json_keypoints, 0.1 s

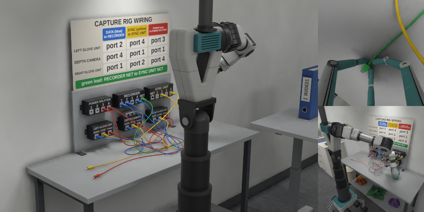R 420 -549 11, -9 -32 -94, 97 20 -16, 18, tips 0 -18 199, 10 5 196, -16 9 200. Base. Camera -1193 1428 843, 68 -69 -26, -71 -70 1
{"arm": {"points": [430.4, -510.1, 124.6, 401.0, -552.3, 14.5, 438.1, -544.8, 8.4], "thumb": [0.0, -17.7, 199.4], "index": [9.8, 4.8, 196.5], "middle": [-15.7, 9.1, 199.9]}, "base": [0.0, 0.0, 0.000]}

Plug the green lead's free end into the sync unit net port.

{"arm": {"points": [428.2, -512.8, 118.9, 392.9, -556.4, 9.9, 440.5, -546.8, 1.8], "thumb": [0.0, -17.4, 199.2], "index": [23.3, 15.4, 202.7], "middle": [-15.6, 9.8, 199.9]}, "base": [0.0, -0.1, 0.000]}
